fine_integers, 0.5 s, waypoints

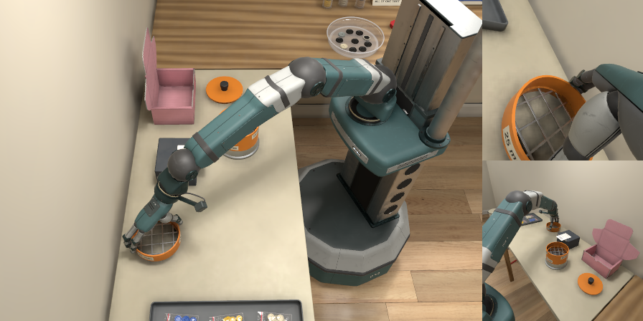R 794 149 831, 0 0 -100, 98 18 0, 96, tips 16 -23 117, 21 113 120, 4 112 121. Base. Camera 824 740 1904, -25 -54 -80, -92 40 1
79420,14865,83077,20120,24110,15,9600,1596,-2277,11704,2125,11333,11954,432,11219,12105,0,0,0

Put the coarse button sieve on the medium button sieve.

79393,14842,85094,20118,24152,6,9600,1507,-1393,12009,2080,9986,12463,433,10556,12365,-4,0,-1
